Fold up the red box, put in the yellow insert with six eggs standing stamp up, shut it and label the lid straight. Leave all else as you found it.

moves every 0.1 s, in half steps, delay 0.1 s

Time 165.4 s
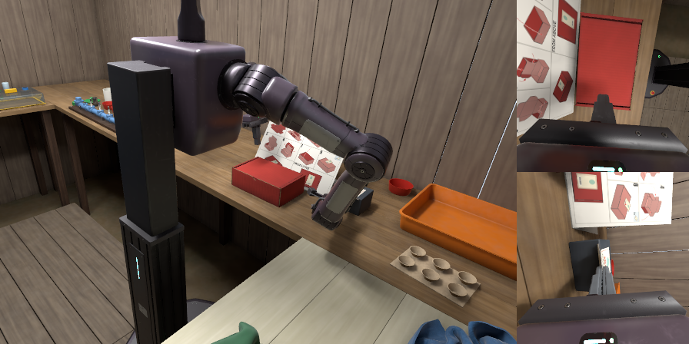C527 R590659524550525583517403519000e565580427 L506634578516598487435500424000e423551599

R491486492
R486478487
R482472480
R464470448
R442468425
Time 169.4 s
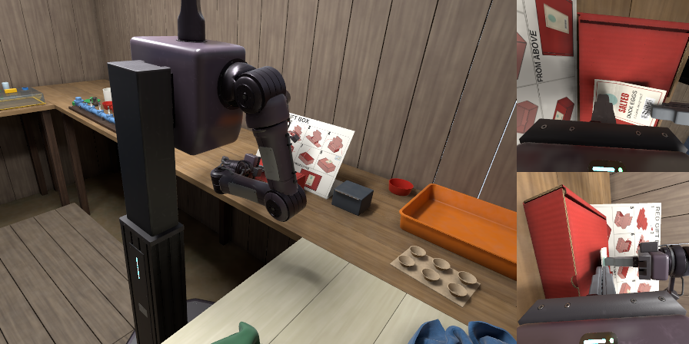C527 R511652557549534580523406526000e522621443 L524658572500600500434500425000e458558585

hold
R498498498500502500514 L496506499
hold
hold
hold
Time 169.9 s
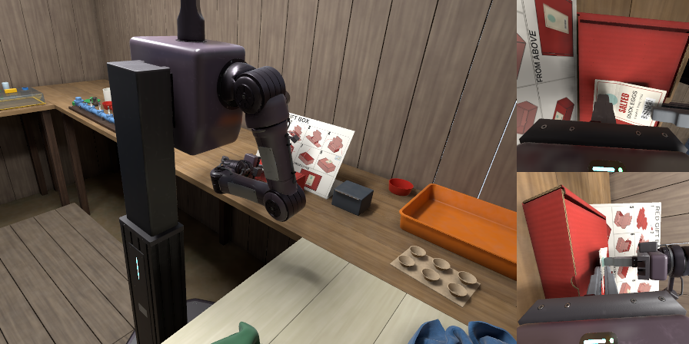C527 R511652557549534580523406525012e522621444 L524658572501600500434501425000e458558585

hold
hold
R491494486e493502486
R477486464e474504460
R475476444e461500433 L495498495
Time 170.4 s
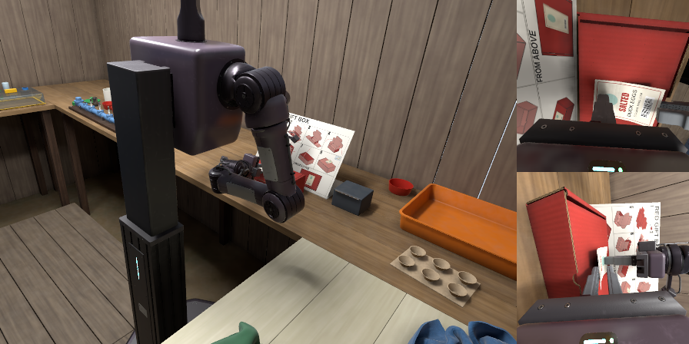C527 R510651555549534580523406526014e521621442 L524658572501600500434500425000e458558585

R485470427e467488415 L490484490
R506470422502500498526e499476418 L478476477
R534472423 L465484462
R554474428 L465504462
R560476429500500500500 L484516480
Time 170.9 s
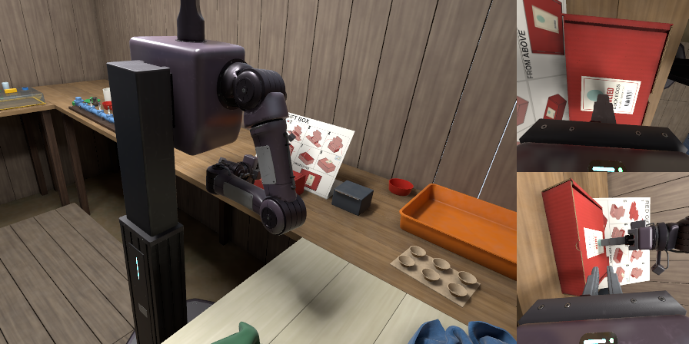C527 R512643535549533580523406525015e518617422 L519655566501600500434500425000e455557587

R554480438 L496520497
R540484453 L498518500
R523490470 L498512500
R507496487 L496510499500500500500
L495500497
